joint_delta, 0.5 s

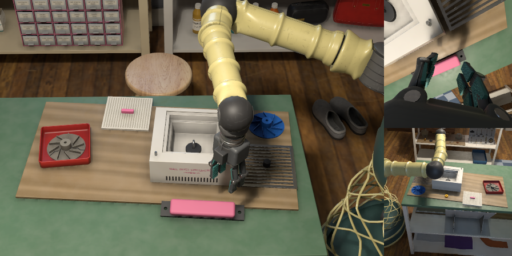R joints 108 51 83 115 102 92 -128, 660 -192 132, 2 -1 -100, -19 98 -2, 56. Torso joints 442. Base. Camera 1317 604 1332, -40 -59 -70, -84 55 2

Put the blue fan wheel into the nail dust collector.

R485427508574500460551500 B500500500
